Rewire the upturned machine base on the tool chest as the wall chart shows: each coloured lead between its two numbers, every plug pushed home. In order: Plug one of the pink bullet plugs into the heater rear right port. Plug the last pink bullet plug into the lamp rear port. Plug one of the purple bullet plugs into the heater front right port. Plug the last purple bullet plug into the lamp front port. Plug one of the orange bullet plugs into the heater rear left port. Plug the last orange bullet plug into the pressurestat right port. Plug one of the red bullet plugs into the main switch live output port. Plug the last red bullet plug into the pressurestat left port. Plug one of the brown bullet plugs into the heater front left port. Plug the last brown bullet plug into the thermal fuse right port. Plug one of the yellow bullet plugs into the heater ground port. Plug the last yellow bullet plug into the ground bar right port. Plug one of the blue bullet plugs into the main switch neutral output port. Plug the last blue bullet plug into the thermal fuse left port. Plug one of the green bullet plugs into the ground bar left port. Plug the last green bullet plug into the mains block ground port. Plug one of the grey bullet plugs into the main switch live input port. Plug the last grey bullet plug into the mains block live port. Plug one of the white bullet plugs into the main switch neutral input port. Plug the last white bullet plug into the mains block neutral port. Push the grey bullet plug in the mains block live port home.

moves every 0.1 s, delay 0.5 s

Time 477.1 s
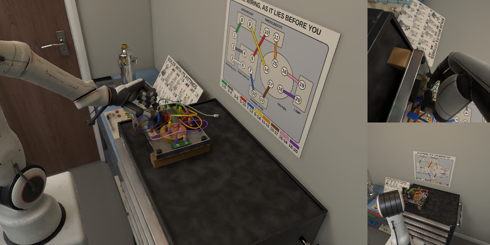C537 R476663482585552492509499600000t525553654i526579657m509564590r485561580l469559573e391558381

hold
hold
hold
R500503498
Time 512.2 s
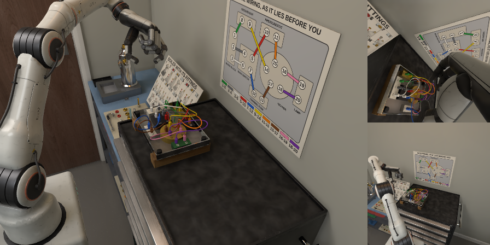C537 R464623506505582443600500508032t522529660i522604662m509562606r486557594l470555585e404579436

done
